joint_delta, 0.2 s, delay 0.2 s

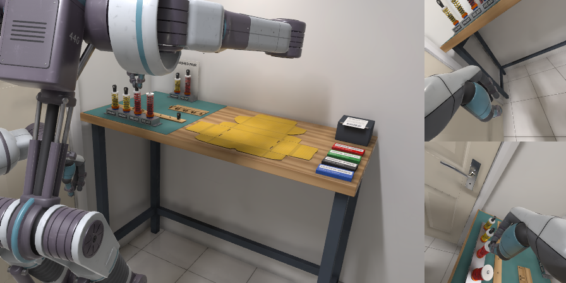R joints 106 39 -88 120 69 -57 26, 592 58 1003, -1 -1 -100, 50 86 -1, 0, tips 23 47 152, 26 70 154, 8 55 81. L joints -22 25 -17 141 -16 -58 36, 274 169 688, 0 0 -100, -100 0 0, 20, tips 22 -38 153, 30 -78 154, 6 -78 154. Torso joints 472. Base. Camera -753 -479 1333, 92 16 -36, 19 -98 6

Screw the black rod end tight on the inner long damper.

R474447513558281256971500t502515494i502484494m500501498 L499500500497501502501501t500500500i500499500m500500500 T501 B500500500
